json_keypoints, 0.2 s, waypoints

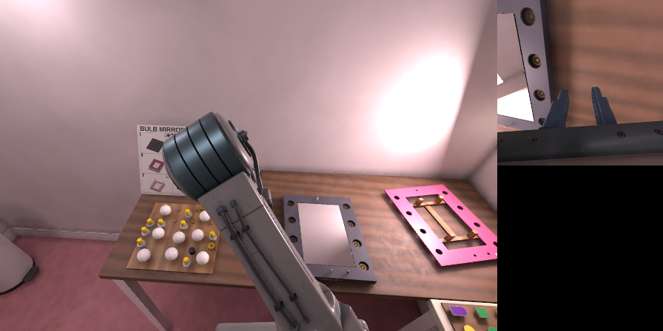R 487 96 110, 0 -26 -97, 0 97 -26, 31. Base. Camera 7 148 782, 75 -2 -67, -2 -100 0
{"arm": {"points": [487.0, 126.5, 225.7, 486.8, 71.0, 116.3, 486.7, 120.1, 103.2]}, "base": [0.0, 0.0, 0.000]}

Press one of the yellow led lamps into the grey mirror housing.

{"arm": {"points": [484.5, 171.5, 219.1, 484.9, 125.8, 105.2, 483.4, 175.8, 96.5]}}
